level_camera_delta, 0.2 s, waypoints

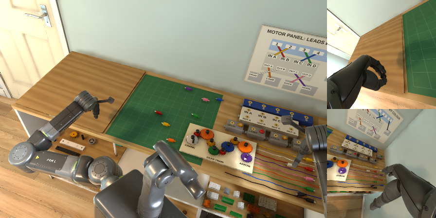R 503 732 514, 0 100 0, 71 0 71, 96, tips 15 -12 123, 21 106 124, 4 106 125, -13 107 122, -28 104 102. L -295 974 890, 1 100 0, 18 0 -98, 11, tips 15 -33 124, 24 -58 125, 6 -59 125, -10 -41 57, -22 -41 52. Base. Camera 1058, 3 72 69, 100 -4 0

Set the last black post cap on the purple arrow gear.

R500501500500500500500 L557487515499511501489t499492498i499503499m500503499r499499499l500500500 B500500500
